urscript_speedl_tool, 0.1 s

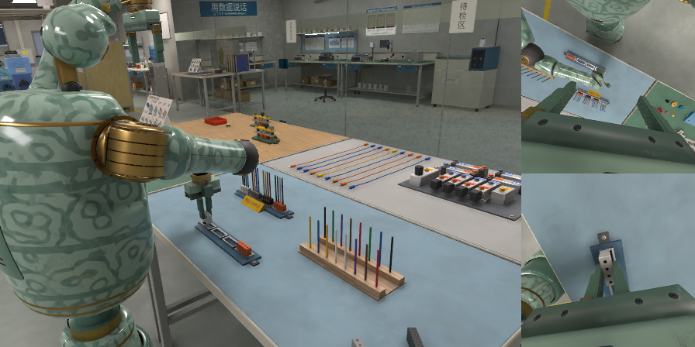R -217 549 1157, 0 100 0, 81 0 59, 16. L -319 36 1103, 0 100 0, -75 0 66, 110. Base. Camera 1405, -2 34 94, 100 6 0

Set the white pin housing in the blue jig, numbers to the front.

speedl(in_tool([-0.014, 0.000, 0.043, 0.00, 0.00, 0.00]), a=5) # right
rq_move(254) # right
speedl(in_tool([0.000, 0.000, 0.000, 0.00, 0.00, 0.00]), a=5) # left
rq_move(0) # left
set_base([0.000, 0.000, 0.00])
